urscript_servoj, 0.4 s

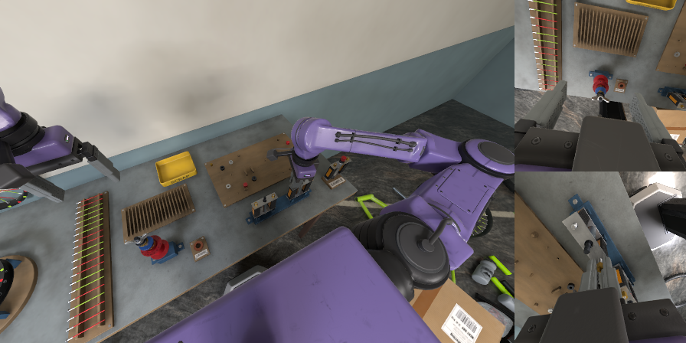R joints 98 89 84 142 -52 -111 -161, 328 -284 130, -1 1 -100, -94 33 1, 9. L joints 161 35 36 107 -11 -96 69, 443 201 312, 0 0 -100, 0 -100 0, 94. Torso joints 742. Base. Head -27 55. Camera 115 -33 619, 52 -26 -82, -45 -89 0
servoj([1.7118, 1.5530, 1.4652, 2.4796, -0.9048, -1.9351, -2.8169]) # right
rq_move(230) # right
servoj([2.8112, 0.6119, 0.6279, 1.8640, -0.1861, -1.6784, 1.1966]) # left
rq_move(0) # left
set_torso([0.742])
set_base([0.000, 0.000, 0.0000])
set_head([-0.4700, 0.9535])

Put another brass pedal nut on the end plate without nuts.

servoj([1.7048, 1.5536, 1.4564, 2.4808, -0.9254, -1.9214, -2.8239]) # right
rq_move(254) # right
set_base([0.000, 0.000, 0.0003])
